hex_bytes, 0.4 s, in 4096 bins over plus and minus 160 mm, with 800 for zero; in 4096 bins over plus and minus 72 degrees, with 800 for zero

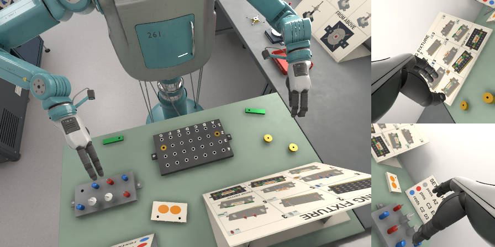R -285 534 197, 5 91 -42, 56 -37 -74, 96, tips 15 -12 123, 24 105 124, 6 106 125. L 313 534 358, 18 90 -39, 13 37 92, 38, tips 15 -20 124, 24 -73 125, 6 -73 125. Base. Camera 719, -4 86 50, 100 4 0

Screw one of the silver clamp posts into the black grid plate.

7EB82F88384982C7C11EF80188180D80875481080077C8008008008008008008009AB800800800800800800800800800800800800
